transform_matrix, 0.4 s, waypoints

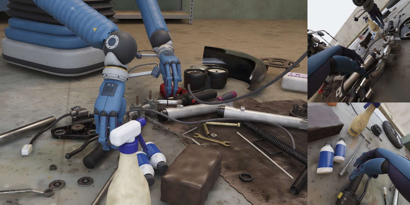R 835 -582 57, -1 9 -100, 30 -95 -9, 30, tips 15 20 144, 23 65 142, 6 65 142, -9 32 71. L 779 -218 71, 32 -30 -90, -66 60 -44, 34, tips 15 -17 145, 24 -66 142, 6 -66 142, -9 -32 70. Camera 1291 -1135 442, -50 79 -37, 84 54 3
right matrix: 0.955 0.298 -0.011 0.835 0.297 -0.951 0.088 -0.582 0.016 -0.087 -0.996 0.057; gripper: 0.030; thumb: 0.015 0.020 0.144; index: 0.023 0.065 0.142; middle: 0.006 0.065 0.142; ring: -0.009 0.032 0.071
left matrix: -0.673 -0.664 0.324 0.779 -0.739 0.605 -0.296 -0.218 0.001 -0.439 -0.898 0.071; gripper: 0.034; thumb: 0.015 -0.017 0.145; index: 0.024 -0.066 0.142; middle: 0.006 -0.066 0.142; ring: -0.009 -0.032 0.070

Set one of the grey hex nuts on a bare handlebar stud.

right matrix: 0.954 0.298 -0.010 0.844 0.298 -0.951 0.087 -0.575 0.016 -0.086 -0.996 0.016; thumb: 0.015 0.018 0.144; index: 0.024 0.065 0.142; ring: -0.008 0.032 0.070
left matrix: -0.673 -0.664 0.324 0.778 -0.739 0.605 -0.296 -0.217 0.001 -0.439 -0.898 0.034; thumb: 0.015 -0.017 0.144; middle: 0.007 -0.067 0.142; ring: -0.009 -0.032 0.071
